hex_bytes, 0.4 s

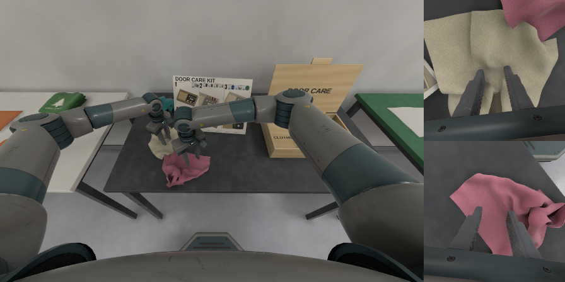R -91 615 368, 0 100 0, -80 0 -61, 45. L -256 668 526, 0 100 0, -43 0 -91, 36. Base. Head 0 52. Camera 682, 0 79 61, 100 0 0

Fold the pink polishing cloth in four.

6879CB7FB811804B3BA677FC801801800800800B7E800800800800800
